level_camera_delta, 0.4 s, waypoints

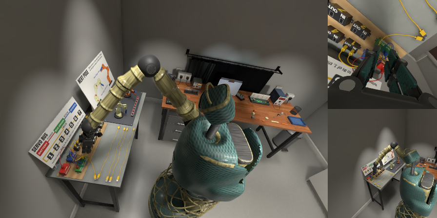R -369 983 544, -24 97 -8, 31 0 -95, 21. Base. Camera 1140, 10 70 71, 99 -15 0

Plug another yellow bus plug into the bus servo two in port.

R551501442501561462497 B500500500
